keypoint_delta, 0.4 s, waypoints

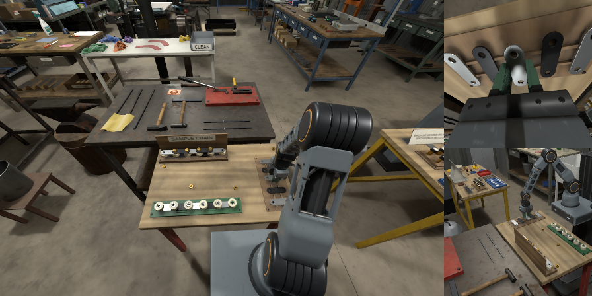R 256 681 417, 0 100 0, 6 0 -100, 28. Base. Camera 724, 0 75 66, 100 0 0

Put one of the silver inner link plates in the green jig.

R443440483500500488499500511 B500500500
